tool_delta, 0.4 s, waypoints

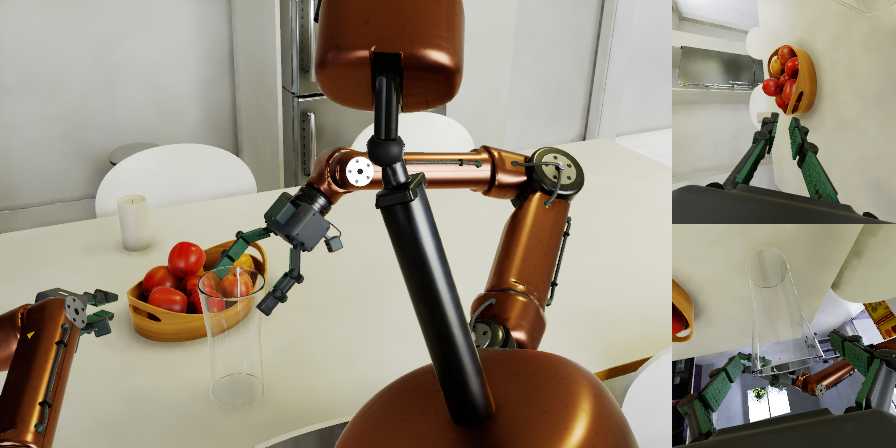R -159 681 1184, -62 64 -45, 58 -1 -81, 138. L -391 727 1214, 20 36 91, -24 92 -30, 21. Camera 1618, 0 43 91, 100 0 0

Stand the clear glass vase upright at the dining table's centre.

R517501540500500500500 L500500500
